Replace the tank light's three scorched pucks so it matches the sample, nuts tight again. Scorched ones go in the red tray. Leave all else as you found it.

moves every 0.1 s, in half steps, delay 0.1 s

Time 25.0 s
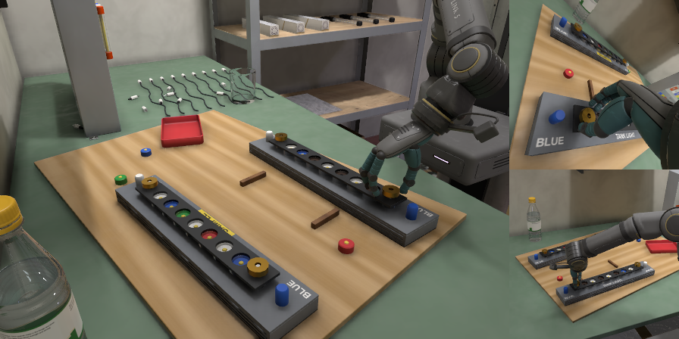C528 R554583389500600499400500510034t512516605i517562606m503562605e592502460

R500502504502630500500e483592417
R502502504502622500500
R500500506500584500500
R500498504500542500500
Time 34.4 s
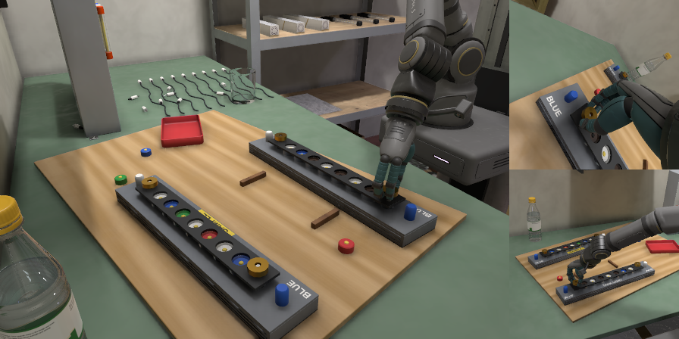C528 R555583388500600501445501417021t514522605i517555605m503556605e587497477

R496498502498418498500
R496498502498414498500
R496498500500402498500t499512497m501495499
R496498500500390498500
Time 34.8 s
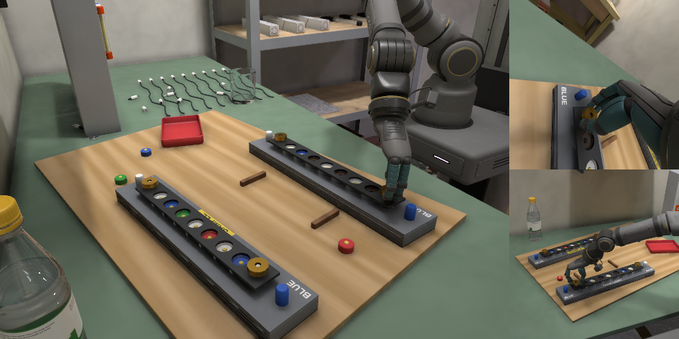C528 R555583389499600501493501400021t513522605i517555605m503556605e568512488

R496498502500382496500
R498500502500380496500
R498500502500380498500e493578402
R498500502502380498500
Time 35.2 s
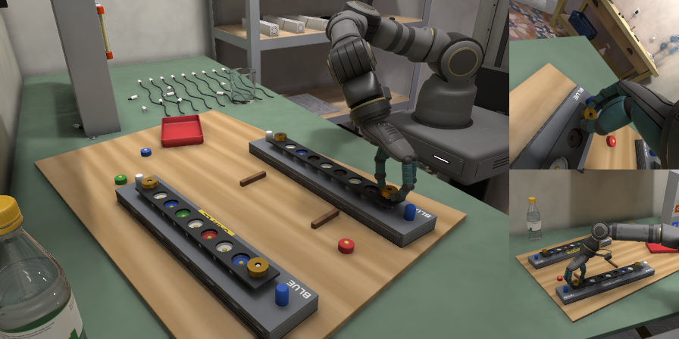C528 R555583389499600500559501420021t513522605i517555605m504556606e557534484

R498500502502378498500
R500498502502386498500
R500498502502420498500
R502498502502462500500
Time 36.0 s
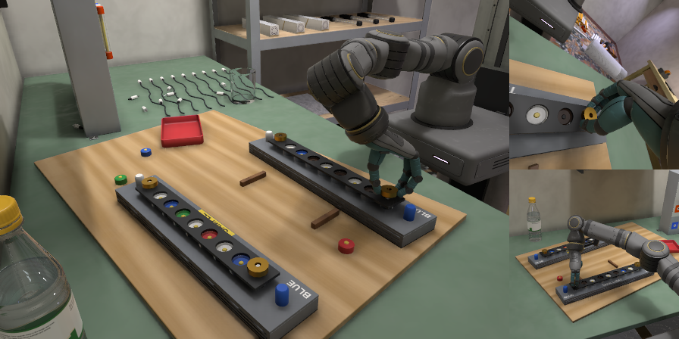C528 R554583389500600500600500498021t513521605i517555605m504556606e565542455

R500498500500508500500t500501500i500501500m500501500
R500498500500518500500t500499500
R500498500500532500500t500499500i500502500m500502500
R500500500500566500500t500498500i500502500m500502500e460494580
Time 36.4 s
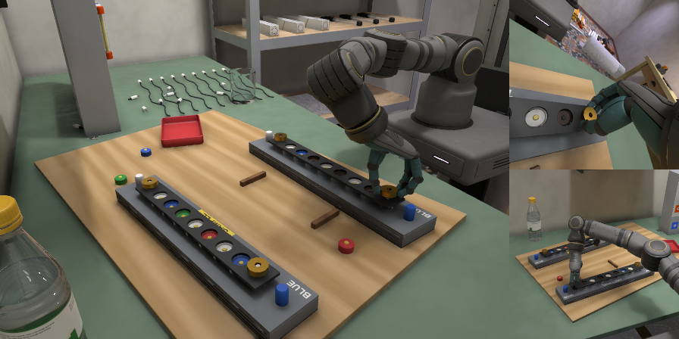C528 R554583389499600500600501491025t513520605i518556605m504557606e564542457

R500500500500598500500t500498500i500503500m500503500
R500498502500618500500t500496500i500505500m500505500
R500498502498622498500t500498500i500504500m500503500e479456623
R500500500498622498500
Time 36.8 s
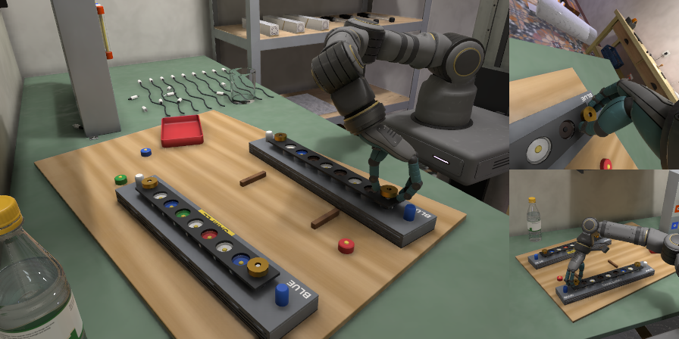C528 R554583388499600501578502437032t513517605i518560605m504561606e557539474

R500500500498620498500
R500498500498612498500
R500500502498600500500e559388519
R498500500498588500500
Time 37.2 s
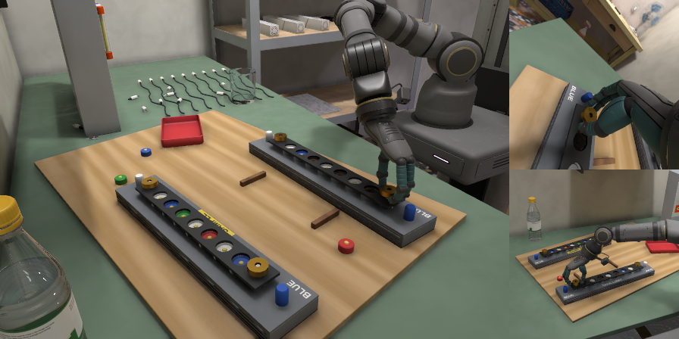C528 R555583388500600501517501401033t513516605i518562605m504562606e560524489

R498500500500578500500
R498498500500570500500
R500498500500566500500
R498496500498562500500
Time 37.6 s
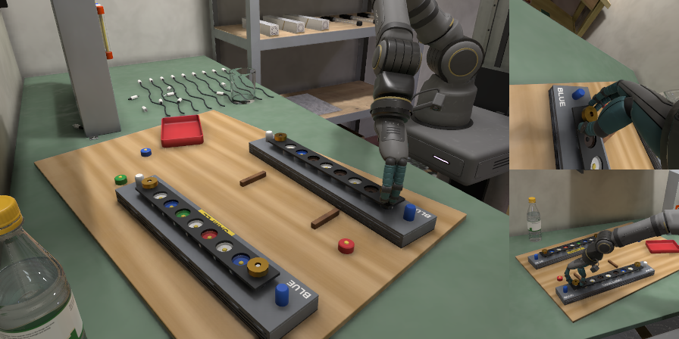C528 R554583388500600501469501405033t513516605i518562605m504562606e574506485

R498496500498562500500
R498496500498564500500e562472454
R498496500500572500500
R498498500500588500500
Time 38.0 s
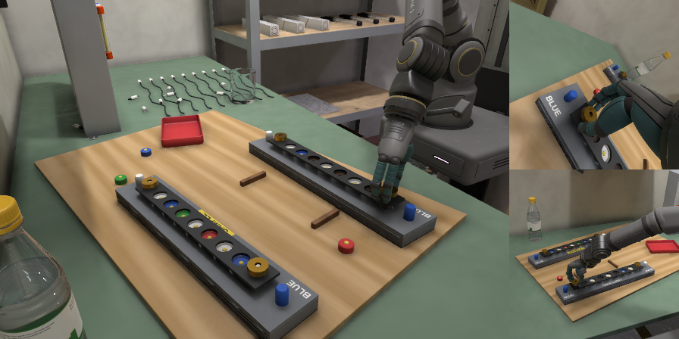C528 R554583388500600500435501424033t513516605i518562605m504562606e588497476

R496498500500604500500
R498498500498616502500
R498498500500614502500e492536434
R500500502500580502500
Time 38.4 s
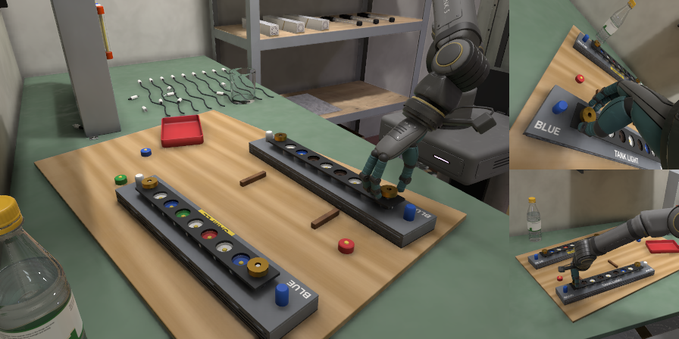C528 R554583388500600500402500479033t513516605i518562605m504562606e593498466

hold
hold
hold
hold
R498500500500496498500t500507500i500495500m500494500
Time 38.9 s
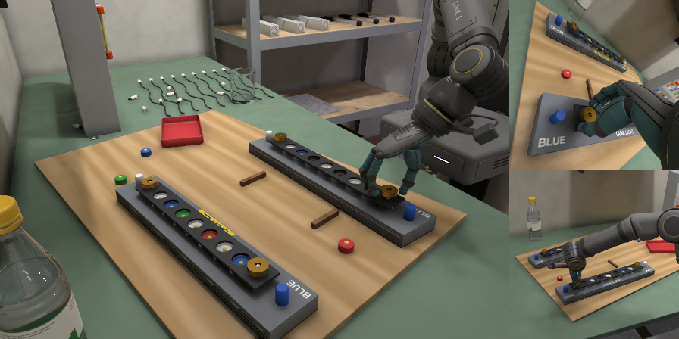C528 R554583388500600500400500504033t513516605i518562605m504562606e592502460

R498500500500492498500
R498500500500482500500t500507500i500495500m500494500
R498500500500470500500t500501499i500495500m500494499
R498498500500444500500t500501499i500495500m500499499
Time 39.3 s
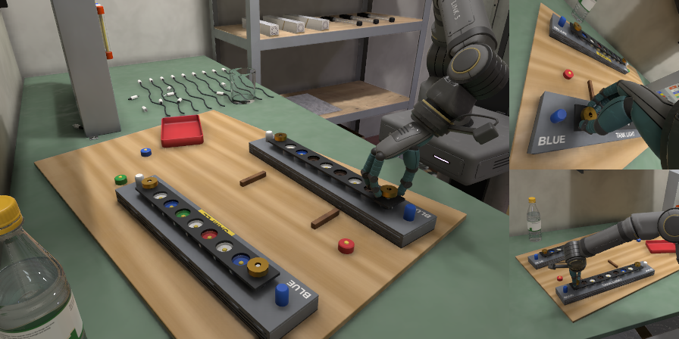C528 R554583388500600500400500500024t513520605i518557605m504557606e592501461

R498500502500420500500i500497500
R500500502500400500500t500508498i500498499m500498499
R502500502500392498500t500514497i500496498m500496499
R502500502500396498500t500516497i500493498m500495499e463500560
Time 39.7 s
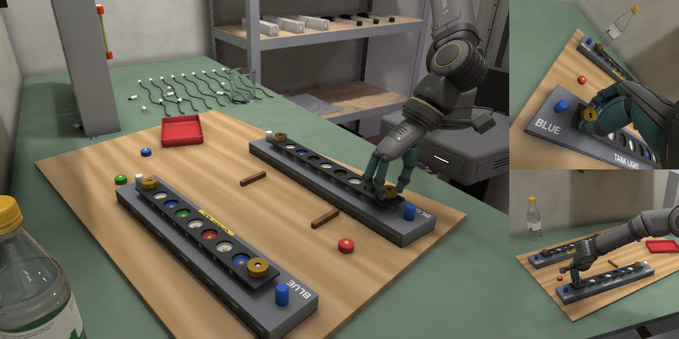C528 R554583388500600500410500457023t513519605i518555606m504556605e593497468

R500500502500404500500
R500502502500412500500t500513497m500494498
R498502502500416498500i499492498
R498500502500416498500
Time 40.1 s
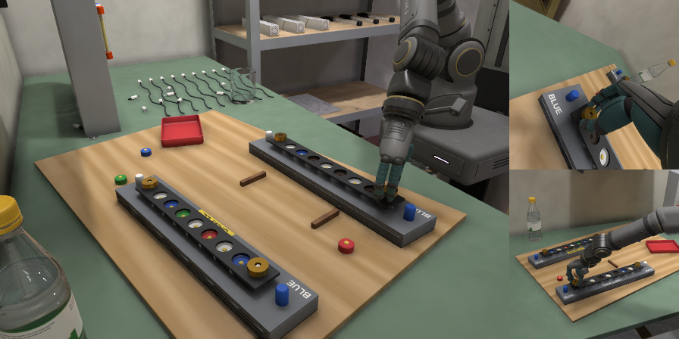C528 R555583388499600501451501413021t513522605i518555605m503556605e584499478

R498498502498414498500
R498498502498402498500
R498500502500388498500e408650509
R498500502500380498500
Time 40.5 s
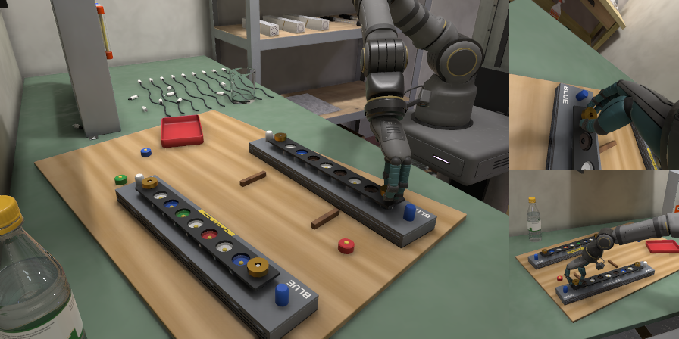C528 R555583388499600501504501400021t513522605i518555605m503555605e565516489

R498500502500376498500
R500500502500376498500
R500500502502376498500
R500500502502376498500
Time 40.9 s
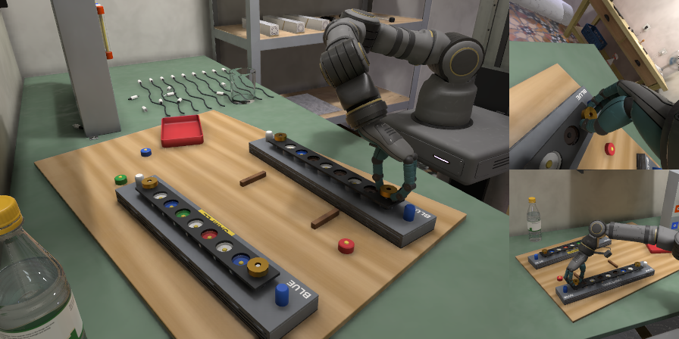C528 R554583389499600500571501430021t514522605i518555605m503556605e556537480

R500498502502382500500
R502494502502418500500
R502490502502460500500
hold
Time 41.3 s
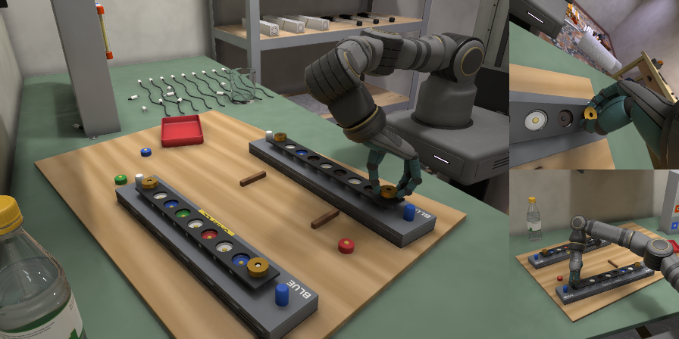C528 R554583389500600499600500493021t514522605i518555605m503555605e564542457

Rt499513497m501494498
hold
hold
R500488502
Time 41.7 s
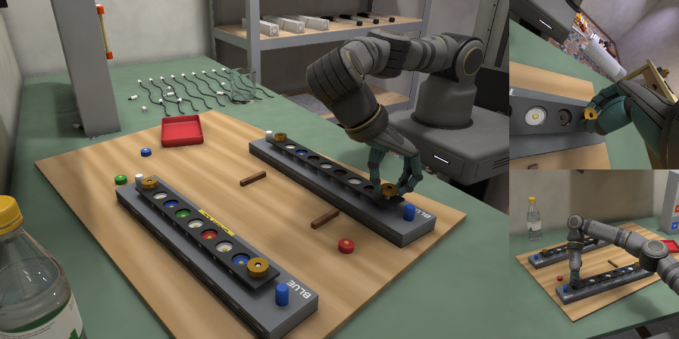C528 R554582389500600500600500497021t513521605i518555605m504555605e565542455

R498480502
R490472501500506500500
R478474499500514500500
R466482500500534500500
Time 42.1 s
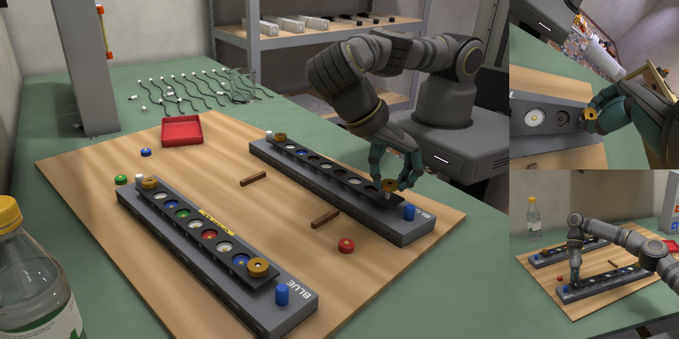C528 R554579389500600500600500496021t512521605i518555605m504556605e566541454

R460490500500552500500
R456494502500572500500e460496570
R456496500498582500500e457492589
R454498501498592500500e459490598
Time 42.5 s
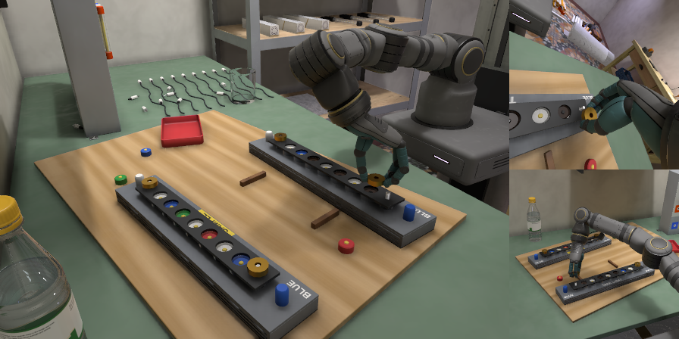C528 R547577388500600501595500468021t512521605i518555605m504556605e563540459

R456498500498598500500e467480598
R456498500500604500500e481470595
R456498500500608500500e495454586
R456498500498610500500e506442572
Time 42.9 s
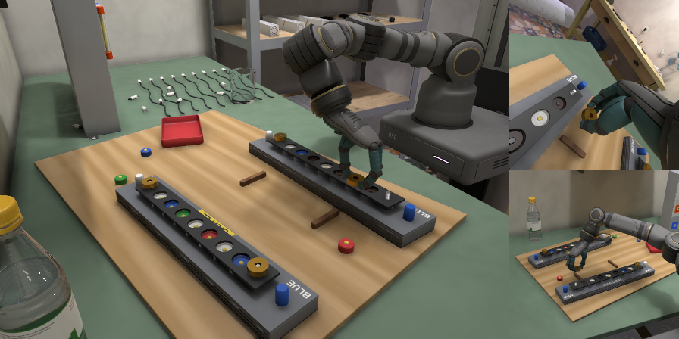C528 R539577388500600501560501420021t512521605i518555605m504556605e557537476

R456498500498610500500e519430551
R456500500498608502500e531420524
R456500498500606502500
R456500498498600500500t502513497
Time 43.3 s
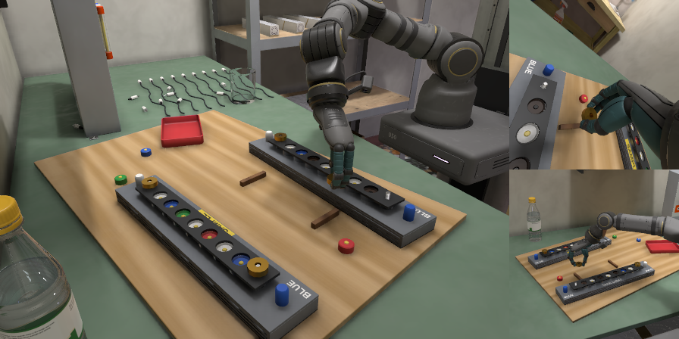C528 R531577388500600501496501400021t512521605i518555605m504556605e560525486

R456498498498594500500
R456500500498584500500
R456504498500574502500
R456516498500556502500
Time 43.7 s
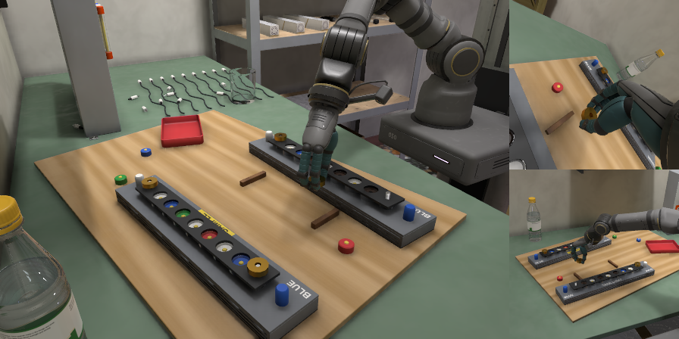C528 R523577388501600500441501420021t513521605i518555605m504555605e569512479

R458532498500538502500
R466560500e483532475
R474582501
R484578501500502500500
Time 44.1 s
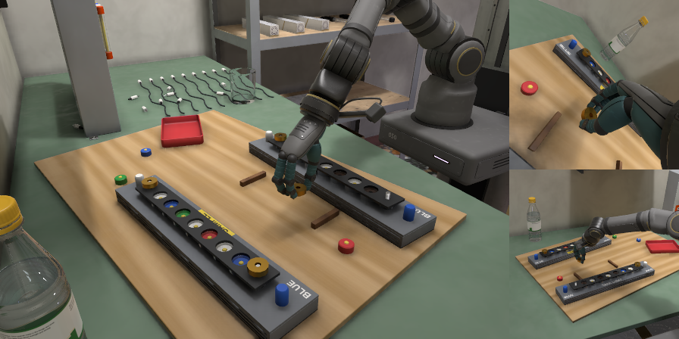C528 R516583387500600500421500439021t513521605i518555605m504555605e571513472

R494558500
R500528500
R500512502
hold
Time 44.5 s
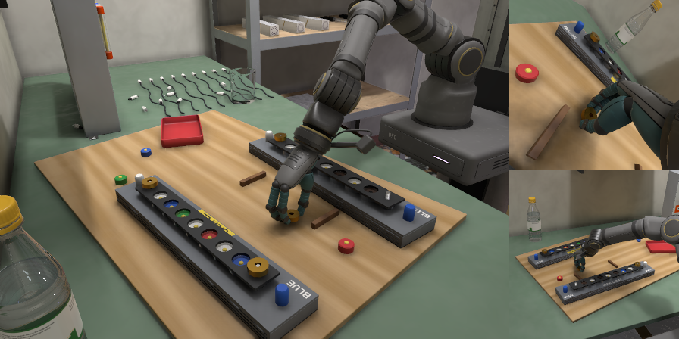C528 R514595387500600500420500440021t513521605i518555605m504555605e568518469

hold
Rt500507499i500497499m500497499
R500498502t500499500i500499500m500499500
R500496502i500501500m500501500
R500494502t500499500i500502500m500502500
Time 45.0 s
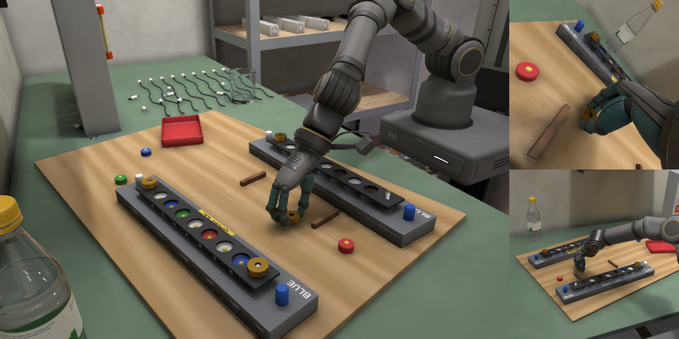C528 R514595388500600500420500439023t513520605i518555605m504556606e568518469

R500488500t500499500i500503500m500503500
R500476500t500498500i500503500m500503500
R498452504t500493500i500508500m500508500
R499430512t500492500i500509500m500509500
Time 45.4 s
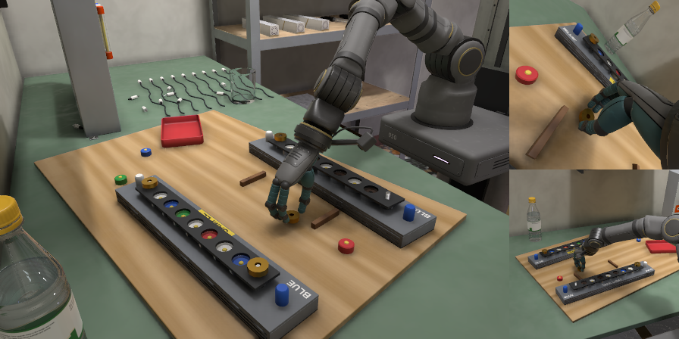C528 R514592387500600500420500439028t513518605i518559606m504559606e569517470

R498422528500504500500t500494500
R500428542500510500500
R499450554500528500500
R497472562500548500500e535460512
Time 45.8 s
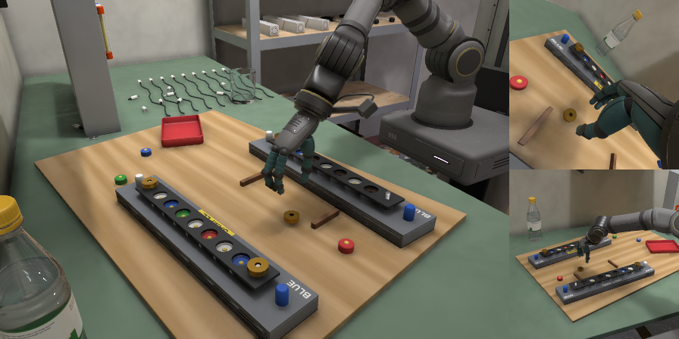C528 R514579393500600500418500443043t513511605i518567606m504567606e572511474

R498490564500568500500
R498498564500580500500
R498500564500588500500t500501500
R498500566500596500500
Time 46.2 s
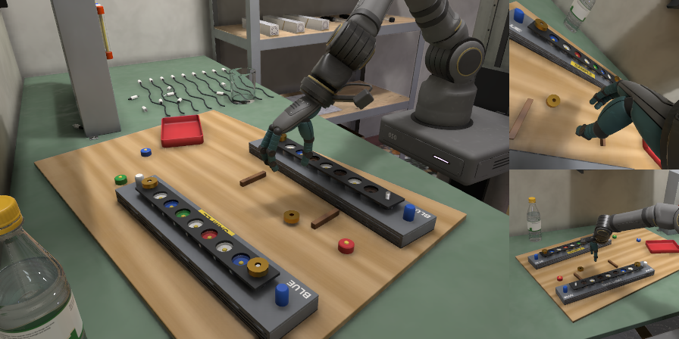C528 R514577404500600499402500481044t513511605i518567606m504567606e578504475

R498498566502602500500
R498498566502608500500e490520468
R496500566502612498500
R496502566500614498500
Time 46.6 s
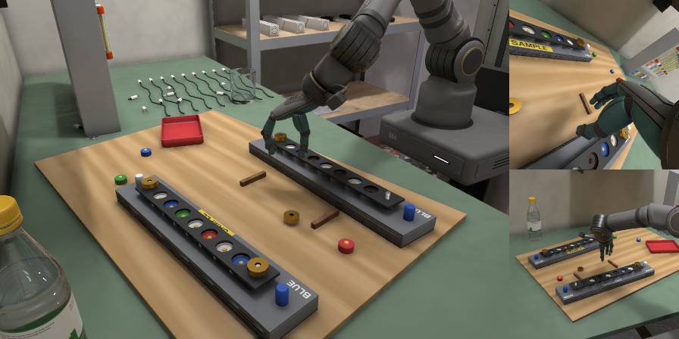C528 R513577416500600499410500544043t513512605i518567606m504567606e581504470

R498502564500614500500
R500500564502612500500
R500500566502608500500
R498500566500604498500
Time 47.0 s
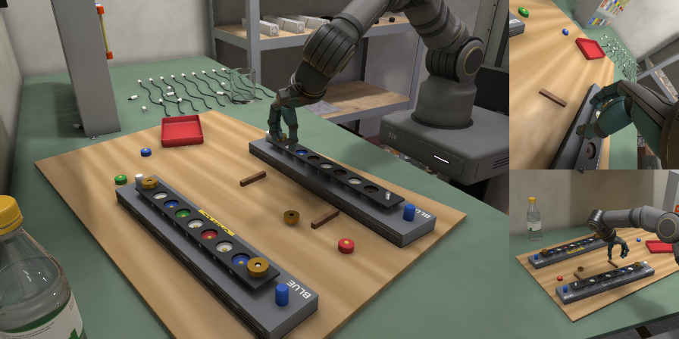C528 R513577428500600499461500592043t513512605i518567606m504567606e576511464

R498500566500598498500
R498500566500592498500
R498502566502582500500e467534520
R498504564502572500500
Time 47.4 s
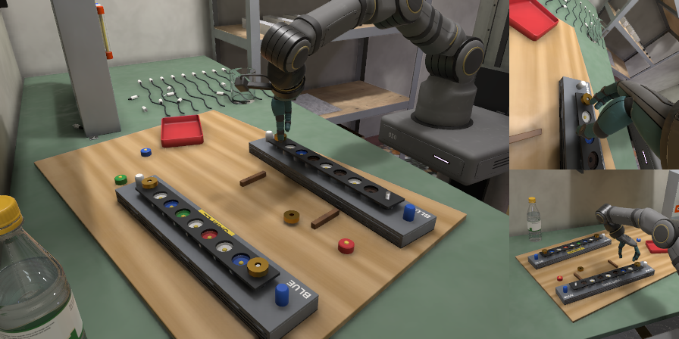C528 R513577440500600499521501598043t513512605i518567606m504567606e570519463

R497508558500554500500
R499512548500534500500e493496518
R500510530500516500500e500492508
hold
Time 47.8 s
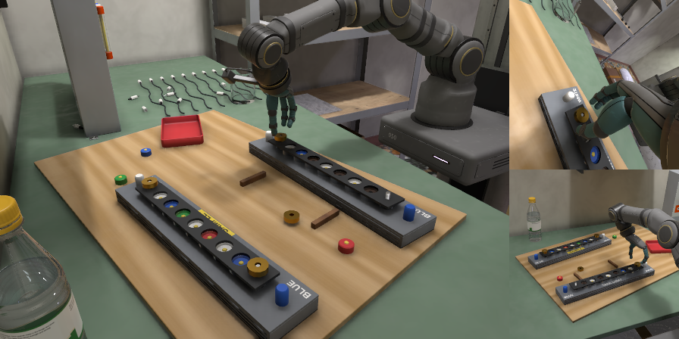C528 R512579449499600500550500586043t513512605i518567606m504567606e566521468

hold
hold
R500510500t500503500i500497500m500497500
R500520500500500498500t500505500i500495500m500494500
R500528502i500495500
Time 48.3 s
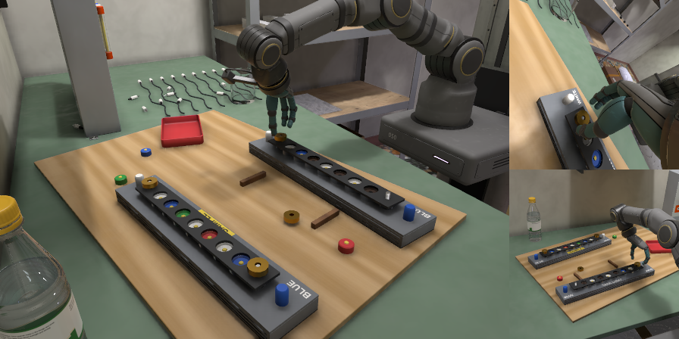C528 R512579450499600500551500586042t513512605i518566606m504567606e567521468

R498526502t500506499i500494500m500494500
R500518502500502500500t500506499i500494500m500494500
Rt500506500i500494500m500494500
R500500500t500504500i500494500m500494500
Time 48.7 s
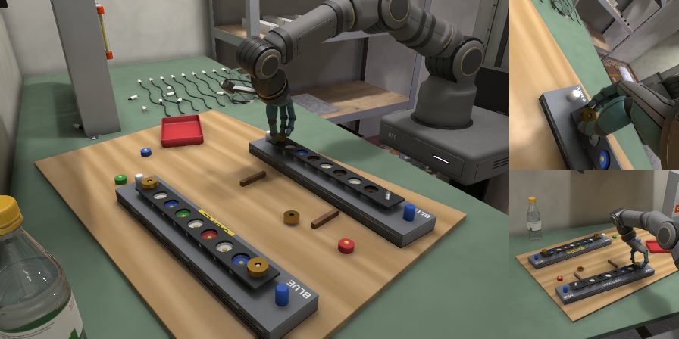C528 R512584450500600500552500586028t513519605i518559606m504559606e566523468

Rt500499500i500494500m500494500
Rt500502499i500498499m500499499
R500500500500498500500t500511497i500494498m500497498
R500500500500494500500t501520494i499490496m500495497
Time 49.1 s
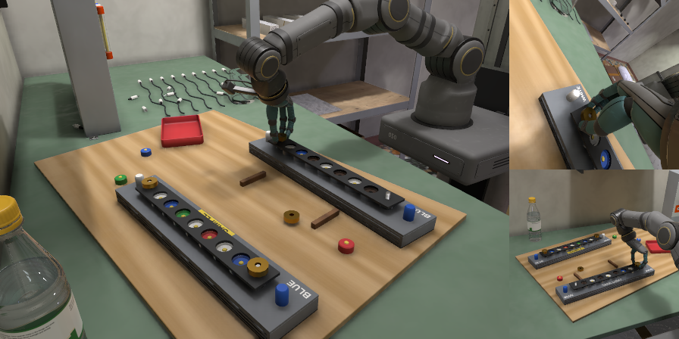C528 R512584450500600500552500585024t513519605i518555606m504555606e566523467

R500498500500490500500t502524493i499486495m500492497
R500498500500482500500t501519494i499488496m500493497
R500498500500470500500t500516496i500490497m500494498
R500498500500446500500t500515496m501495498
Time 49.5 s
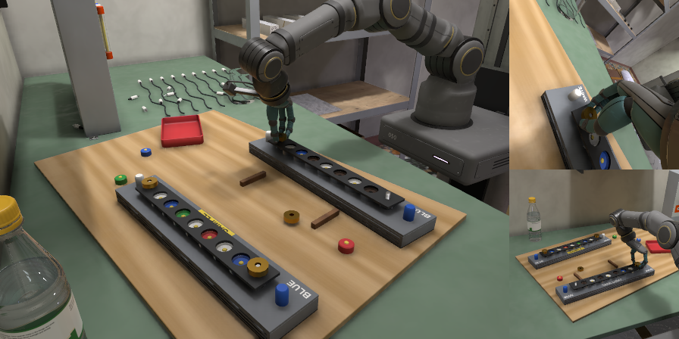C528 R512584450500600500545500589021t514522604i517555605m503555605e566522467

R500498500500420500500t500517495i500489497m501494498
R498498500500396500500t500515496i499491497m501495498
R498498500500382500500e556422537
R500498500500374500500t501516496i499490497m500494498
